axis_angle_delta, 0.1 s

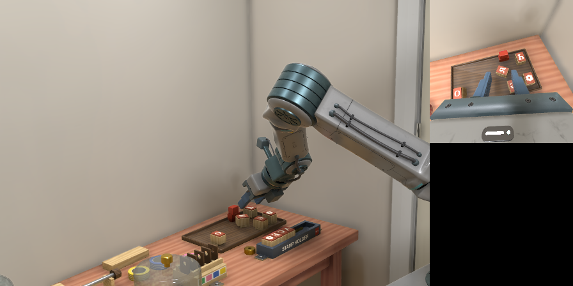R 668 2 83, 72 -5 -69, -7 -100 0, 41. Camera -575 1154 686, 74 -62 -25, -65 -76 -3

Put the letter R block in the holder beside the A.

position: 1.2 0.1 -0.5; rotation: -0.01 -0.15 -0.99 10.1
